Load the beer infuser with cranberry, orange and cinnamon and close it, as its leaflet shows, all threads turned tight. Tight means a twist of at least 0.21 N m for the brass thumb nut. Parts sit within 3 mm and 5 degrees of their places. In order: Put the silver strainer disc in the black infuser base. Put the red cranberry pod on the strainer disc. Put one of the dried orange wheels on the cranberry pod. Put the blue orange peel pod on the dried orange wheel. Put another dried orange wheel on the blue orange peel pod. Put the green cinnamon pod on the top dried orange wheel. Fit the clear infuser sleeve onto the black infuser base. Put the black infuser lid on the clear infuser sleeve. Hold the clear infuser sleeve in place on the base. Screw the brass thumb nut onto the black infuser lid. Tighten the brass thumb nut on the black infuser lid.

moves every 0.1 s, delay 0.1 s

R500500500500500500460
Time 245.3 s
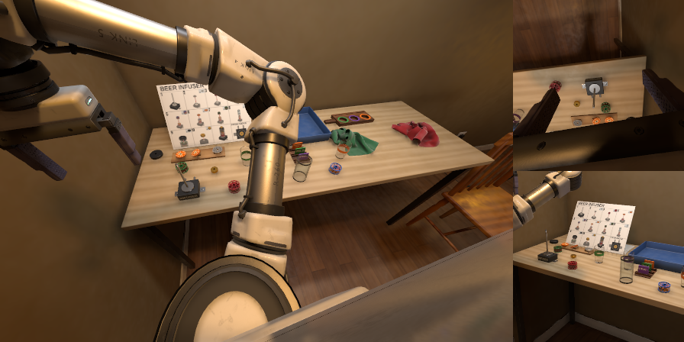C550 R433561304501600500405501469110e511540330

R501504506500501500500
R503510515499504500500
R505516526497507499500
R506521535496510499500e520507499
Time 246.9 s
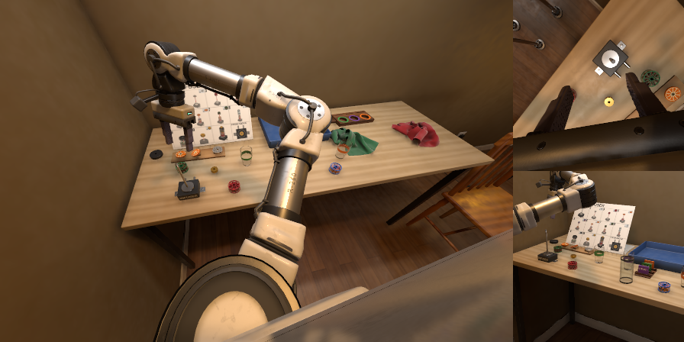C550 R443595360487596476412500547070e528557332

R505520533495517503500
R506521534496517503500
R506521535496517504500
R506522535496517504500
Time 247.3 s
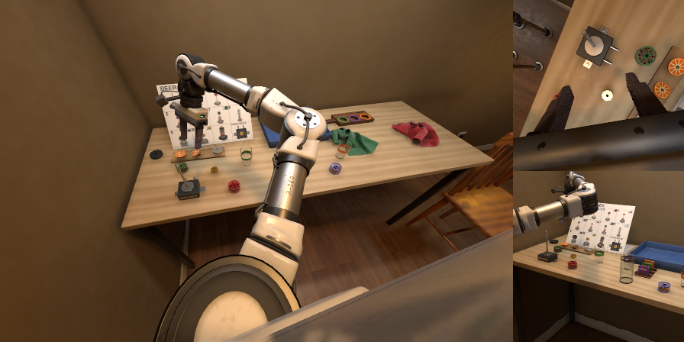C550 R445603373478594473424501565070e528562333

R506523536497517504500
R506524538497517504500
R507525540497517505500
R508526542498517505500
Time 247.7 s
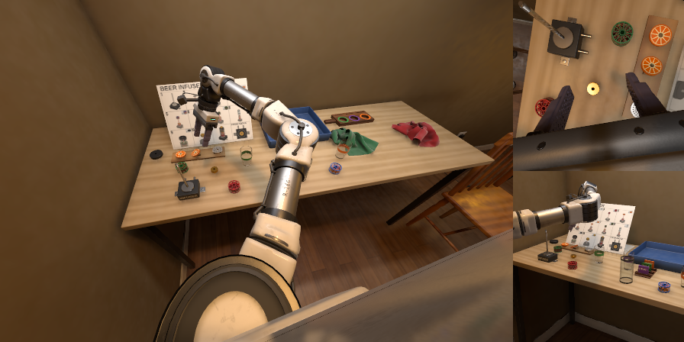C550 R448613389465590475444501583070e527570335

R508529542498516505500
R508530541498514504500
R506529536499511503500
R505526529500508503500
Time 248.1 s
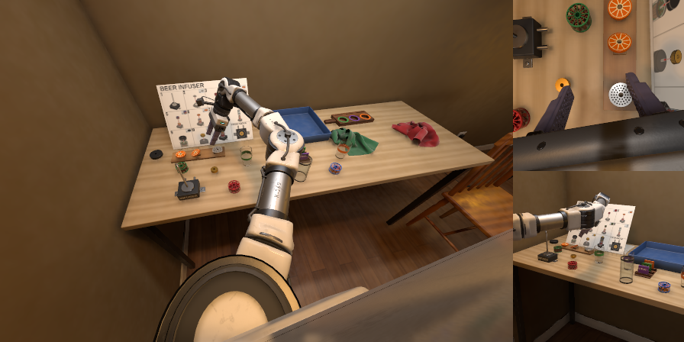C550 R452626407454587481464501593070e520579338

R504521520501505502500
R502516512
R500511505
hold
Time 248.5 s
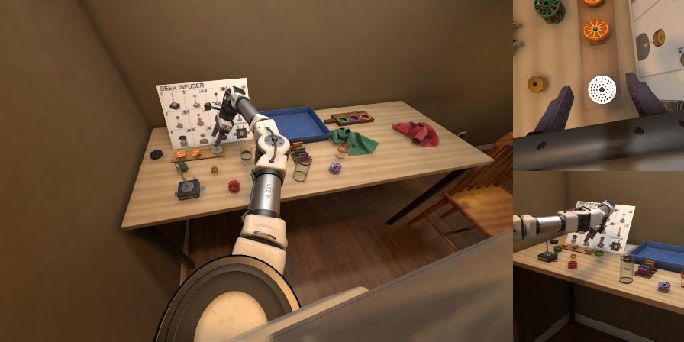C550 R453635415451586484469500595070e512584339

hold
hold
R500501500
R500509500
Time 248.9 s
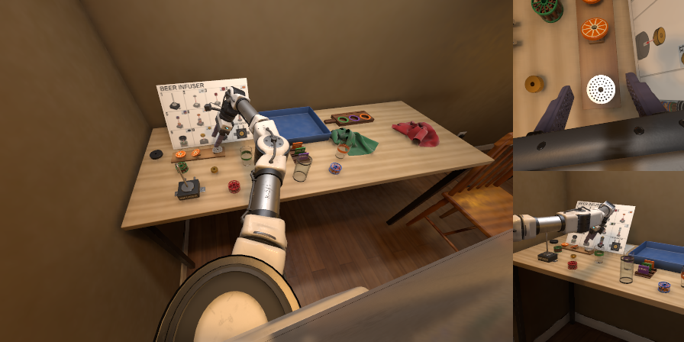C550 R453635415451586484469500595070e513584339

R500518499
R499524499
R499525498
R499520498
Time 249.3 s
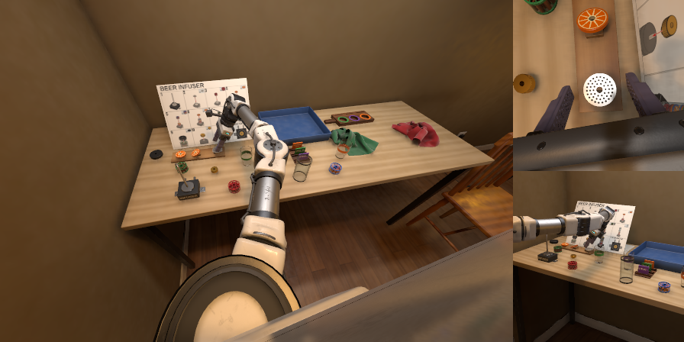C550 R453644414451586484469500595070e512589339

R500513499500500500476
R500507500
hold
hold
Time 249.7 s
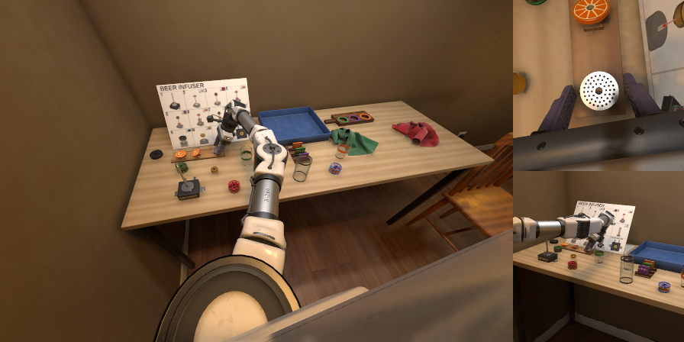C550 R452648414451586484469500595049e512591339

hold
hold
R500500500500500500496
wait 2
R500488500
R500475498
R499464488
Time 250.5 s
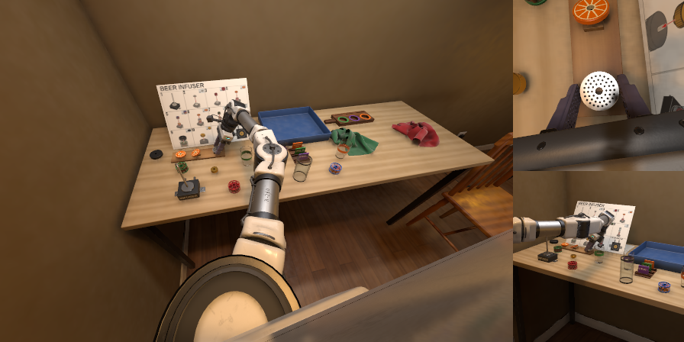C550 R452645414451586484469500595049e514588339

R497460477
R496461466
R495465459
R495469455
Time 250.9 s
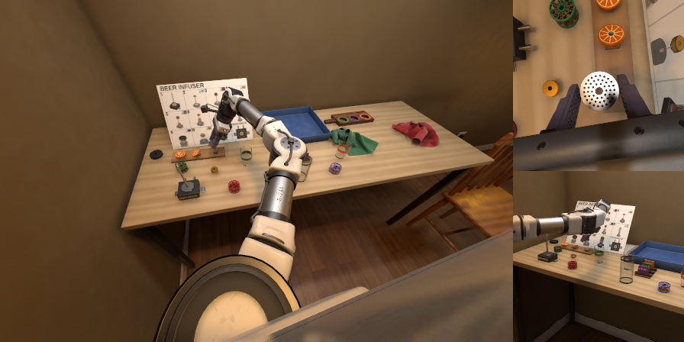C550 R451631405451586485469499595049e525583336

R494472453
R494474452
R494476451
R494477451
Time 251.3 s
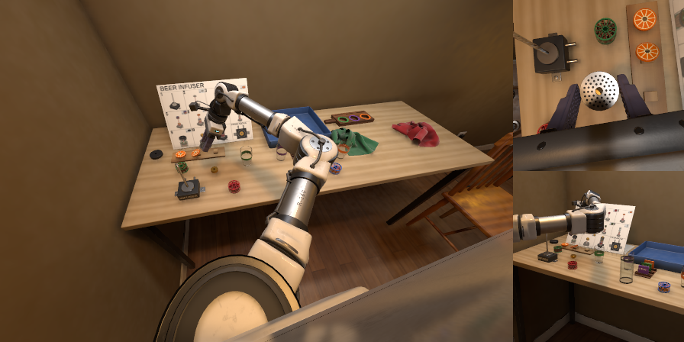C550 R449617382451586485469499595049e543576328

R493479452
R494481458
R495484465
R496488474
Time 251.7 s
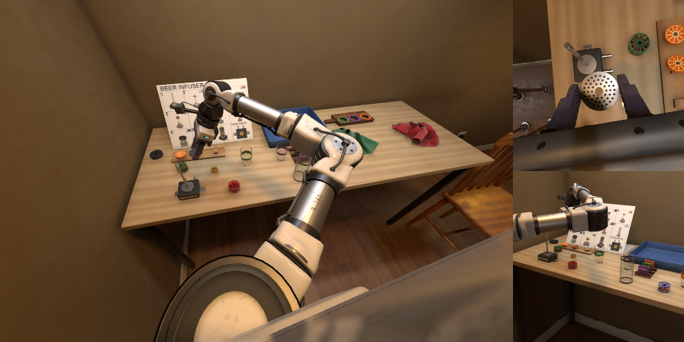C550 R446608363451586485469499595049e550571323

R498492483
R499496491
hold
hold
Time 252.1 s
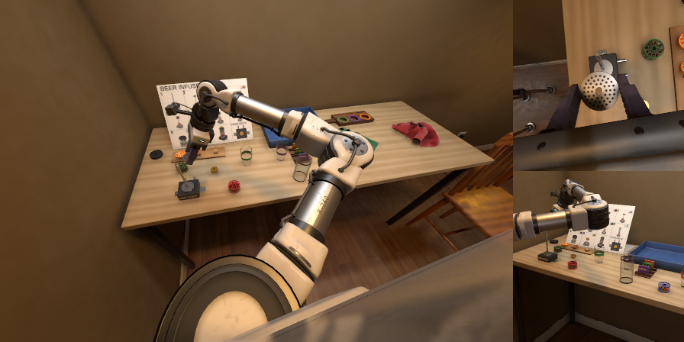C550 R445605356451586485469500595049e551570322

hold
R490501498
R479501496
R473502495
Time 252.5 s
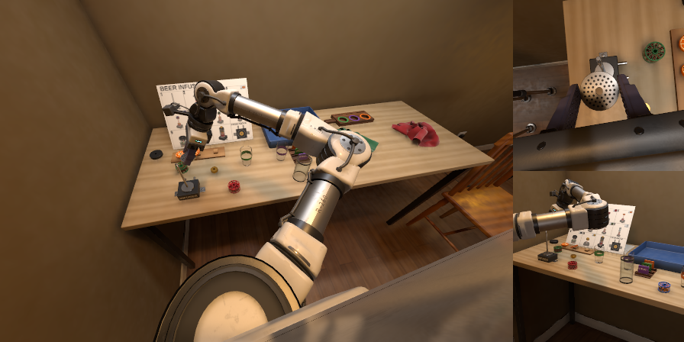C550 R442606355451586484469500595049e550570323

R473503495
R480505496
R489508498
hold
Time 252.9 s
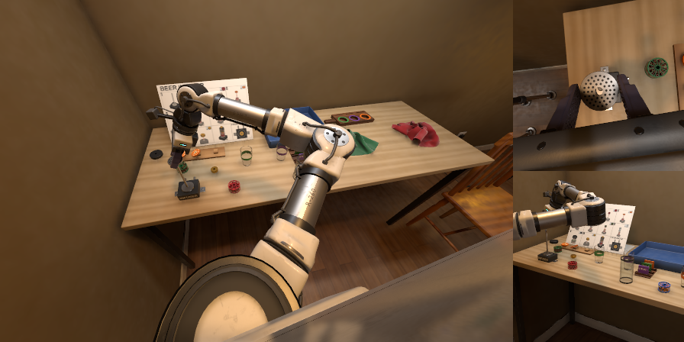C550 R432608354451586484469500595049e543569328

hold
hold
R500500500
R500501500
R500503500
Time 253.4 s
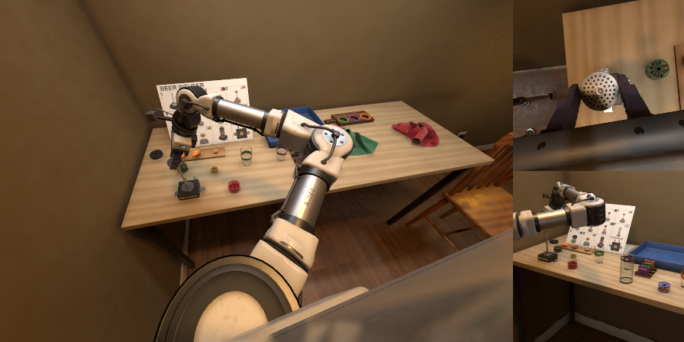C550 R432608353451586484469500595049e543570328

R500506500
R500508500
R500511500
R500519500
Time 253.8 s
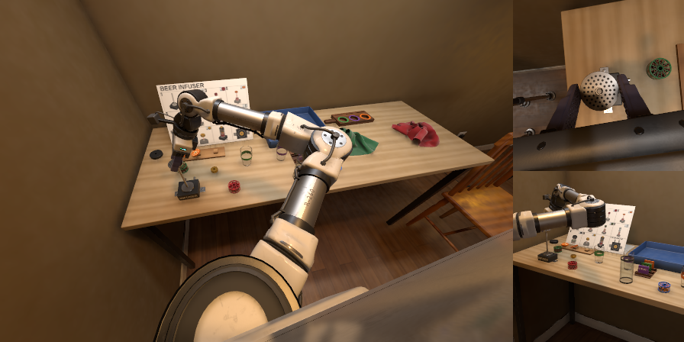C550 R432611353451586484469500595049e543571328

R500529500
R501541500
R500548500
R500546500
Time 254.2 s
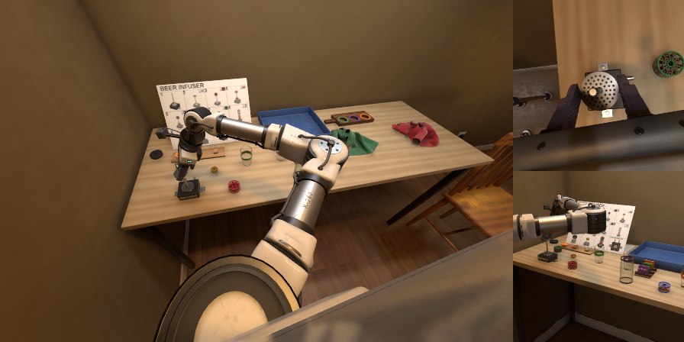C550 R432626353451586484469500595049e544577328

R500539500
R501528500
R500518500500500500517
R500509501
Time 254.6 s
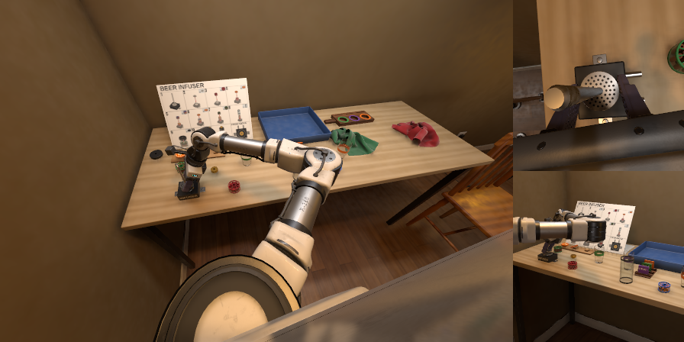C550 R432642353451586484469500595049e544586328

R500504500
hold
hold
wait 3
R500487500
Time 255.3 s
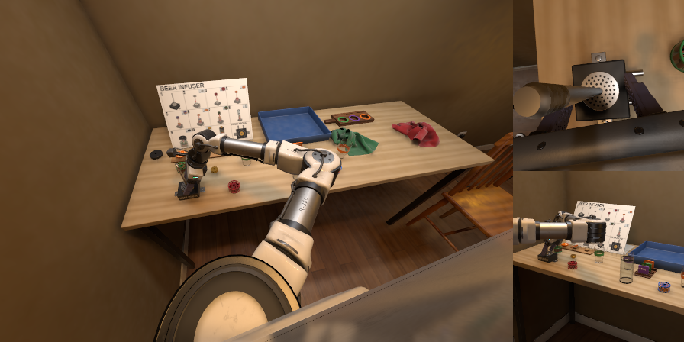C550 R432643353451586484469500595066e543587328

R500473500
R500460500
R502452500500500500508
R512453501
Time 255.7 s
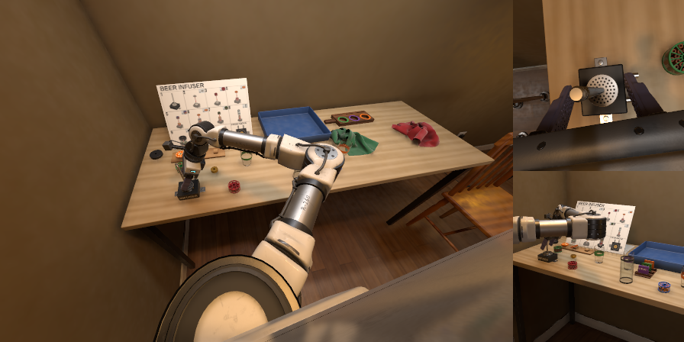C550 R432632354451586484469500595066e544582328

R525461502
R539483504
R548505505
R551519505
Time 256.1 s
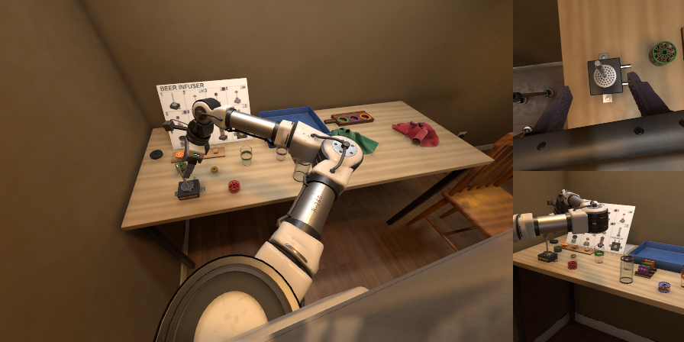C550 R443617355451586485469500595074e551575323

R550525504
R548528504
R545530504
R538528504
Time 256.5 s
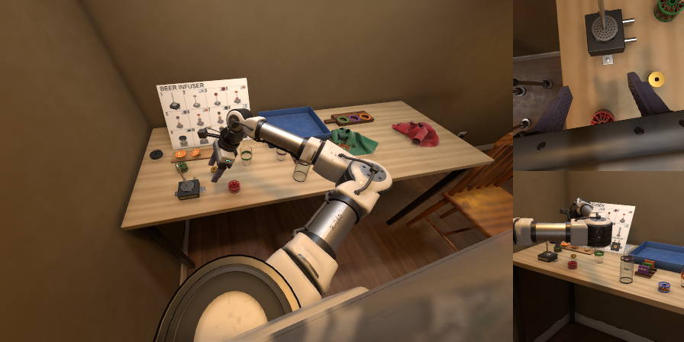C550 R467628357451585484469500595074e567585308

R530526503
R519522502500500499500
R509517501
R503510500
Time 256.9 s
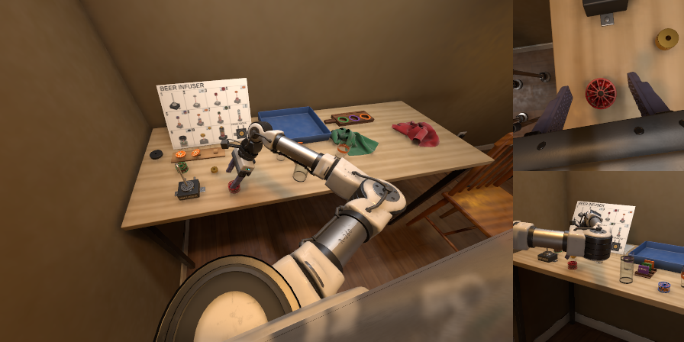C550 R477638358451586484469500595074e570589304

R501503500
hold
hold
R499507500
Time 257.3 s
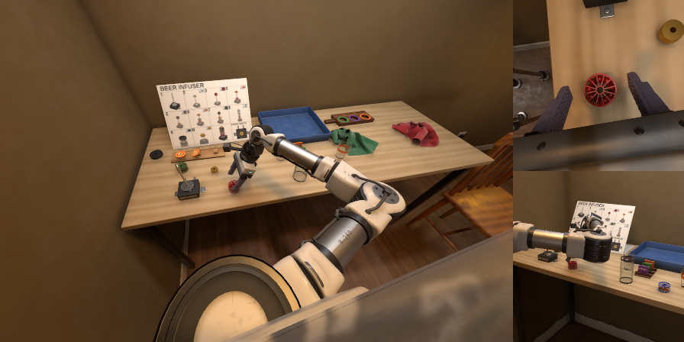C550 R478640358451586484469500595074e570590303

R499514499
R499518499
R499519498
R499516499
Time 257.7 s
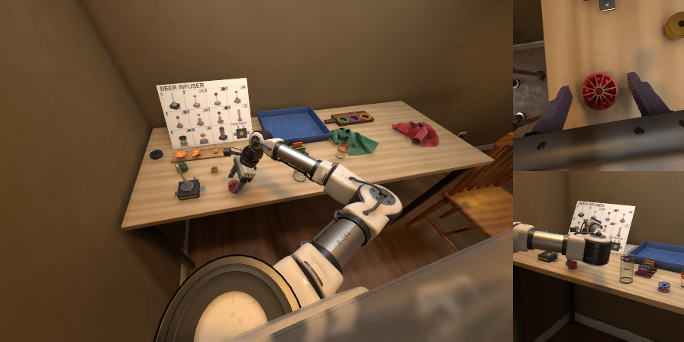C550 R478646357451586484469500595074e570593303

R499510499500500500472
R499505500
R500502500
R500501500
